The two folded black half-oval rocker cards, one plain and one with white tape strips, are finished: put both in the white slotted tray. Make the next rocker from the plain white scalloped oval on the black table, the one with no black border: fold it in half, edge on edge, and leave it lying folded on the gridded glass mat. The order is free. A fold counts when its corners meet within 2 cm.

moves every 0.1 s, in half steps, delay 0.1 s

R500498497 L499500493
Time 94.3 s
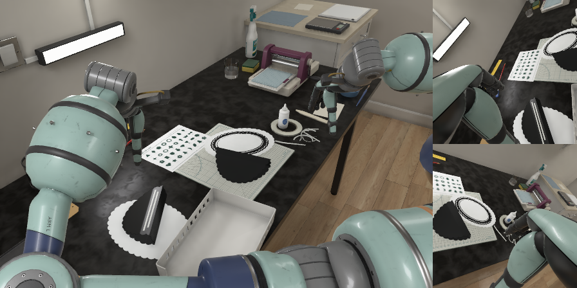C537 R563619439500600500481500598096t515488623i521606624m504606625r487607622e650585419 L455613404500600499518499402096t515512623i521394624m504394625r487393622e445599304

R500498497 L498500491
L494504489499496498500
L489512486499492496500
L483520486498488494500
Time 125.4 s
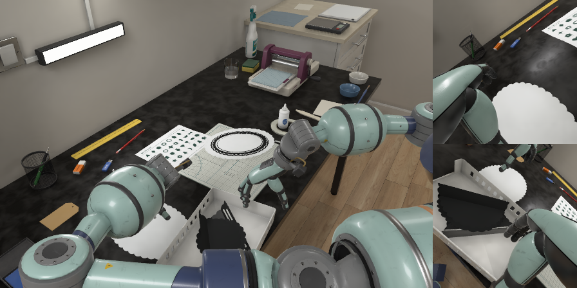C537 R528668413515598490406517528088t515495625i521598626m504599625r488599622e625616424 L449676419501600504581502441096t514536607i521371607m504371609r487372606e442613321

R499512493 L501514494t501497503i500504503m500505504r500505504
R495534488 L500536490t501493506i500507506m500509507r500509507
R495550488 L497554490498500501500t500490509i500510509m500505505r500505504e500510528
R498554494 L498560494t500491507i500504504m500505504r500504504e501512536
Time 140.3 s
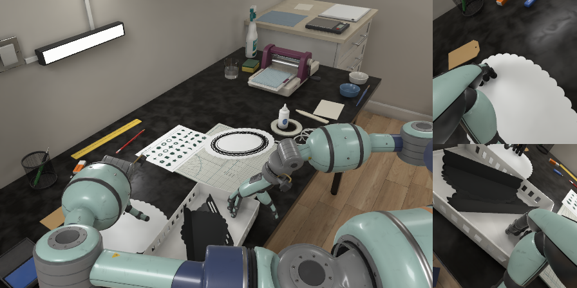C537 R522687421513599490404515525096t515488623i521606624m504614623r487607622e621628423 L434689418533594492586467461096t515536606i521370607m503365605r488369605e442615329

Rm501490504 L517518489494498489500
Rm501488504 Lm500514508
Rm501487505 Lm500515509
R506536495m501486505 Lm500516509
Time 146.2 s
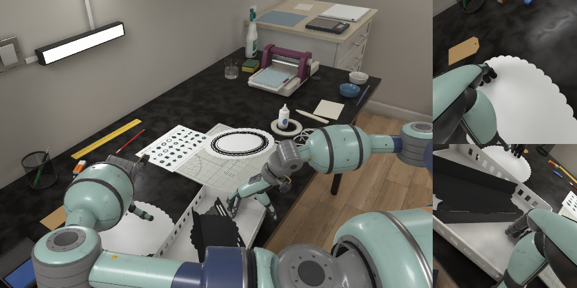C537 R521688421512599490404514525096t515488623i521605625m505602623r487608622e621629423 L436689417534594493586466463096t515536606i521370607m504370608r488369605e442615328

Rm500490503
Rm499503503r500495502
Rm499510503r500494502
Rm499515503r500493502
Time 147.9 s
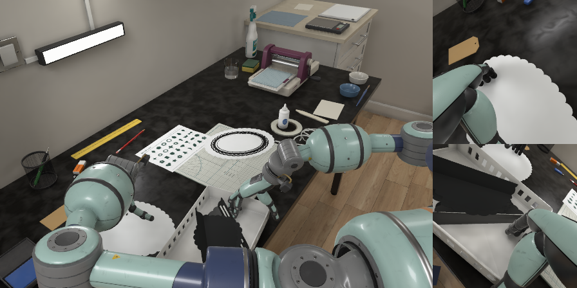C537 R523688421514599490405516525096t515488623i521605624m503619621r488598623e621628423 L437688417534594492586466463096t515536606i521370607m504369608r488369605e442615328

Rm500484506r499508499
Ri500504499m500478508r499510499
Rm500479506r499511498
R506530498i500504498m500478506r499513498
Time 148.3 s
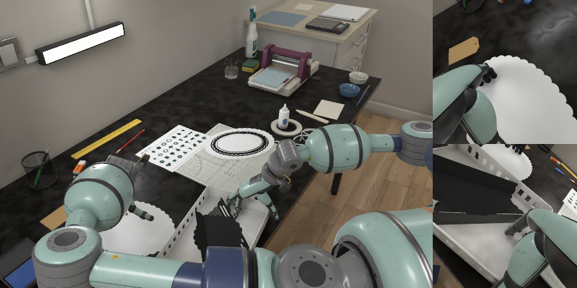C537 R522688421514599491405516525096t515488623i521603625m504626619r488597623e620628423 L436689417534594492586466463096t515536606i521370607m504370608r488369605e442615328

R506526498i500503499m500475507r499515497
R507524496i500501500m500473507r499513497
R507522496i500499500m500471507r500504499
R509522495i500498501m500469507r500497501 Lm500508506
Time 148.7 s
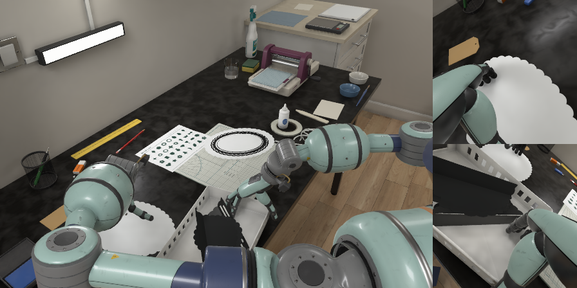C537 R522688421514599490404516525096t515488623i521608623m504621620r487612620e621628423 L436689418533594493586466463096t515536606i521370607m504371608r488369605e442615328

Rm500470506r501494502
Rm500474504r500495502 Lm500507506
Rm500478503r500497501
Rm500484503
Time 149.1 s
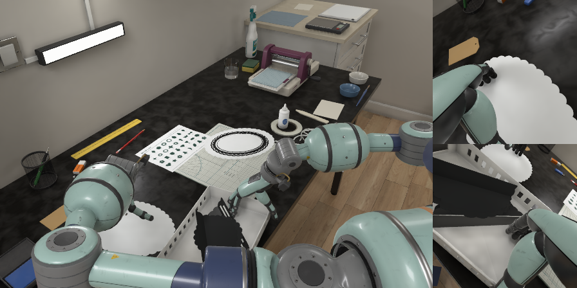C537 R522687421514598489405516525096t515488623i521606624m504602625r488608621e620628423 L436689417533594493586466463096t515536606i521370607m504370608r488369605e442615328

R507524496m500491503 Lm501507505
R507522496m500497503
R507522496m500500503
R507520496m499503502
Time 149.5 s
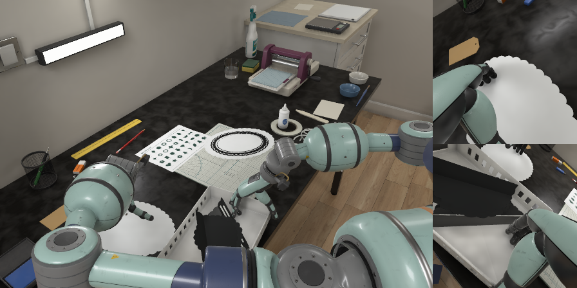C537 R522687421516598489405518525096t515488623i521606624m504592626r487607622e620627422 L436689417533594493586466463096t515536606i521370607m504370608r488369605e442615328

Rm499506502 Lm501506505
R506520498m499508502
R506520498m499511501
R506518498m499513501 Lm501506504
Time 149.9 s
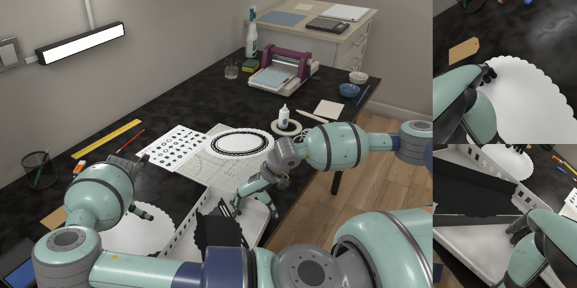C537 R522687421516598489405519525096t515488623i521606624m504594626r487607622e620627422 L436689417533594493587466463096t515536606i521370607m504370608r488369605e442615328

Rm499515500
Rm500516499
R502518499m500518498
Rm500520498
Rm499521497 Lm500506505
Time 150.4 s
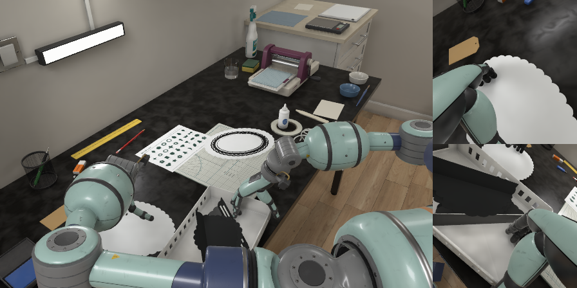C537 R523687421517598488405519525096t515488623i521606624m504597627r487607622e620627423 L436689417534594492586466463096t515536606i521370607m504370608r488369605e442615328

Rm499522496
R499516498m499523496
Rm499520496
Rm500515497
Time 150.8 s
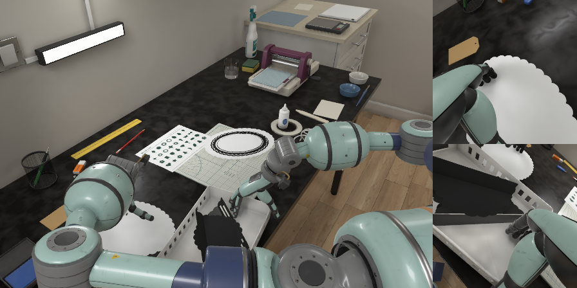C537 R523686421517598488405519525096t515488623i521606624m504610625r487607622e620627423 L437689417534594492586466463096t515536606i521370607m504370608r488369605e442615328

Rm500509498
Rm500504499
Rm500502500
Rm500499501
R500516500m500497502 L504520492
Rm501495502 L510518490
Rm500493503 L515516487
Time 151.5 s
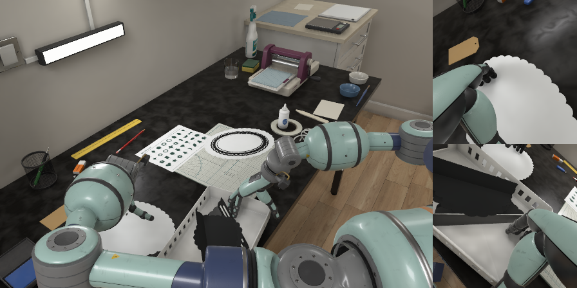C537 R523687421517598488405519525096t515488623i521606624m504616623r487607622e620627423 L437689417534594492586466463096t515536606i521370607m504369608r488369605e442615328

Rm500492503 L523514487m501508506
Rm500491503 L524514485
Rm500490503 L521514485494500489500m500510506
Rm500488503 L520512486m500511506
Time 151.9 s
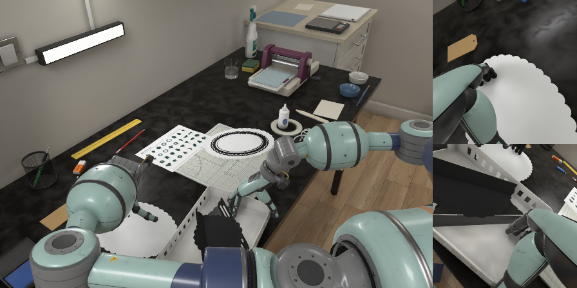C537 R522687422516598488405519525096t515488623i521606624m504614623r487607622e620627423 L440688416534594492586466463096t515536606i521370607m505367607r488369605e442615327

Rm500487504 L520512486494500489500
Rm500486504 L521512485495500488500m499512507
R506516495m500486504 L526512484494498487500m498512507
L529510484m498513507
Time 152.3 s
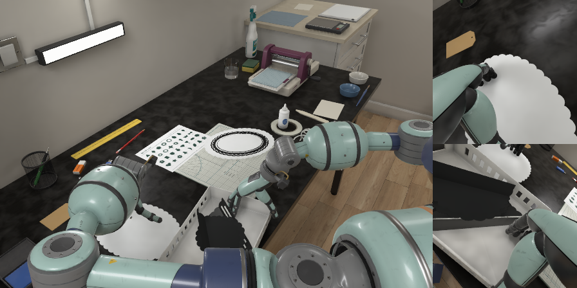C537 R522687422516598488405519525096t515488623i521606624m504610625r487607622e620627423 L443688415536593492586464463096t515536606i521370607m506367607r488369605e442616325

Rm499489503 L532510482493500488500
Rm499489502 L533510480493500488500m498513506
Rt501503501 L532512482
Rt501504501m499489502 L529512484494500489500
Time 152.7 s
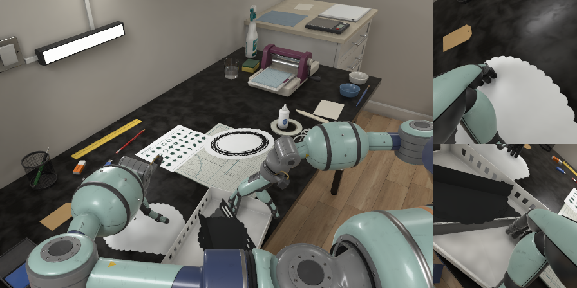C537 R522686421516598488405518525096t515486622i521606624m505608625r487607622e620627423 L449687412539592490584461464096t515536606i521370607m504372609r488369605e442616324

Rm499489502 L520510486m499506504
Rt501504501 L515510487
Rt501504501 L509512492495498491500m499504504
Rt501505501 L505512493m499504504
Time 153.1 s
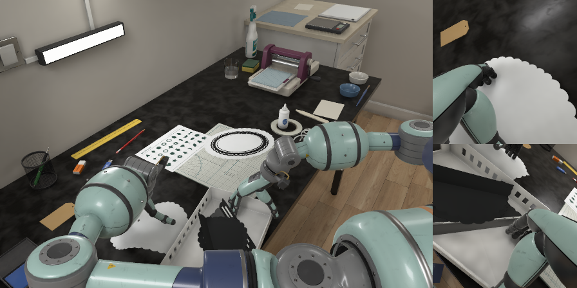C537 R522687421516598488405519524096t515487622i521606624m504606625r487607622e620627423 L453687411540591489584459464096t515536606i521370607m504374610r488369605e442616323

L505512493496500493500m500503503
Rt501505501 Lm500503503
Rm499492503 Lm500503503
Rt501503500 Lm500502503
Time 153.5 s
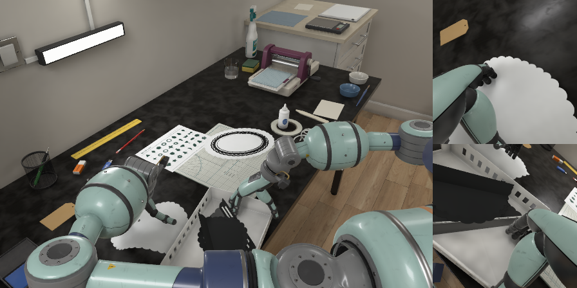C537 R523687421516598488405519524096t515489623i521606624m504604625r487607622e620627423 L453687411541591489584459464096t515536606i521370607m504372609r488369605e442616323

Lm500502502
Rm499494502 L502514496m500501502
Rt501502501
Rm499495502 Lm500500502
R503518497 Lm501500501
Rm500496501 Lm501499501
Rm500497501
hold
R503516497m500498501 Lm501498501
hold
Rt500503500m500498501 Lm501498500
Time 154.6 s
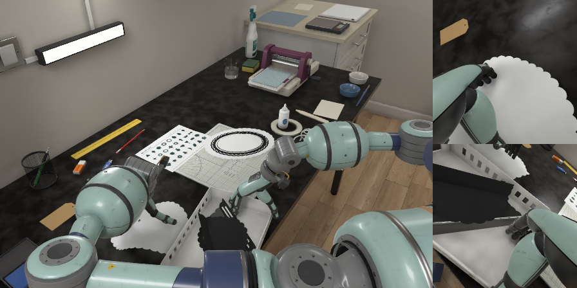C537 R523687421517598488405519525096t516489623i521606624m504604625r487607622e620627423 L453687411541591489584458464096t515536606i521370607m504371609r488369605e442616323

Rm499499501 Lm501499501r500501500
L506512495493502495500t500497504i500504504m500503504r500504504
Rt500503501 L512510493489504499500t500493507i500507507m500506507r500507506
Rm500500502 L515502493488504502500t500490508i500510508m500511509r500510508
L512494493494500502500t500489508i500511508m500515510r500511508
Rm500501502 L511484494500498503500t500491506i500512508m500516510r500511508
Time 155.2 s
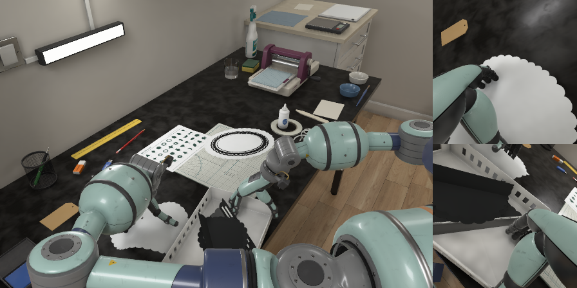C537 R523687421516598488405519525096t516490622i521606624m504604625r487607622e620627423 L455686410538591485584459465096t515530612i521376613m504371612r488376610e442615325

Rm499502501 L508476494504498507500i500511507m500514508r500511508
Rt499504501 L511474494505500512500t500496502i500512507m500513508r500511506
Rm499503501 L512476493506500513500t500497502i500512506m500513505r500512504
L515482493506500513500t500495502i500512503m500513502r500512502
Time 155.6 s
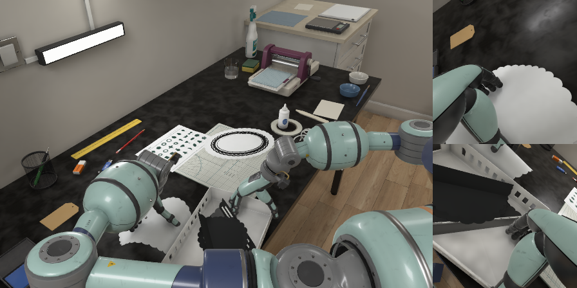C537 R523686421516598488405519525096t516489623i521606624m504604626r487607622e620627423 L457682409532594487587466465096t515521618i521390622m504388623r488390620e442615324

Rt500503501m499503501 L515486493506500513500t500493504i500512502m500513501r500511501
R503516497m499504500 L513490494505500512500t500491504i500510500m500511500r500510500
L512494495503500510500t500490504m500510501r500510500
Rm499505500 L507496496502500506500t500489502i500507499m500510500r500511500
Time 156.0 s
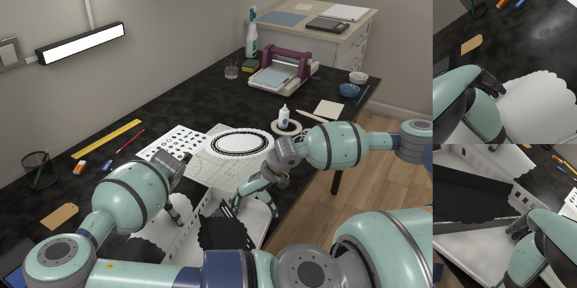C537 R523686421516598488405519525096t515489623i521606624m504604626r487607622e620627423 L460679408522597491590476463095t515514622i521404626m504403625r488404622e442615323

L505498496502500506500t500490501i500508500m500511500r500511500
L505498496t500489500i500511500m500512500r500512500
Rm500505500 L503496497t500489500i500512500m500512500r500512500
L502494499499500498500t500488500i500512500m500512500r500512500
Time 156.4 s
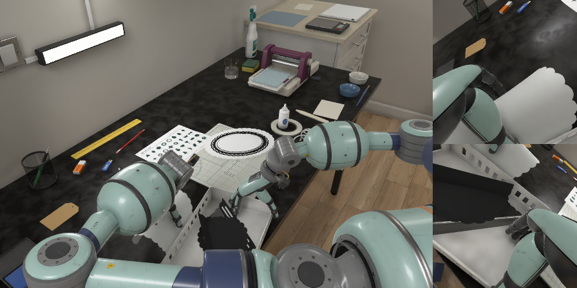C537 R523686421517598488405519525096t515489623i521606624m504605625r487607622e620627423 L461678407517598493591481463074t515503624i521413625m504414625r488416622e442615324

Rm500506500 L500494500t500487500i500512500m500512500r500512500
Rm499506500 L500494500t500487500i500512500m500512500r500512500
R500514497 L499494498503500503500t500487500i500512500m500512500
Rm499506500 L499496498t500487500i500512499m500506499r500506499
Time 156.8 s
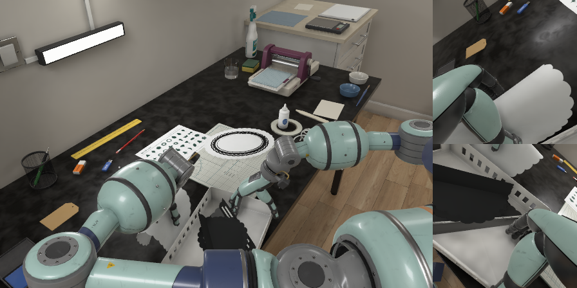C537 R523686421517598488405519525096t515490623i521606624m504605625r487607622e620627423 L461676407518598492591481463049t515492624i521427626m504429626r488430622e442614324

Lt500488500i500506499m500506499r500504499
Rm499506500 Lt500488500i500505500
Rm499506500 Lt500487500m500503500
Lt500493500i500501500m500501500r500502500
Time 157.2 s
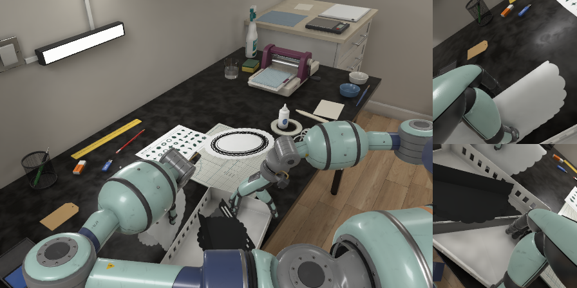C537 R523686421517598488405520525096t515490623i521606624m504606625r487607622e620627423 L461676407516598493591483463030t515481625i521435625m504436625r488436621e442614323

Lt501481495i500512496m500507498r500505500
Lt503468488i499522492m500513496r500508500
L497502500t504466486i499522492m501513496r500508500
Lt503479491i499514495
